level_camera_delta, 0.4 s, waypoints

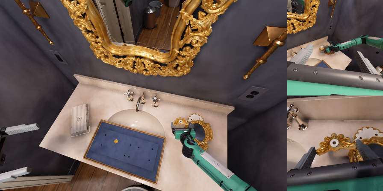R 176 858 272, 0 60 80, 100 1 -1, 103. L -335 353 59, 93 22 28, 31 -14 -94, 110. Camera 947, -7 86 50, 100 8 0

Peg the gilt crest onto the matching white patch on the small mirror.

R588507535500494500490 L500500500500500500500
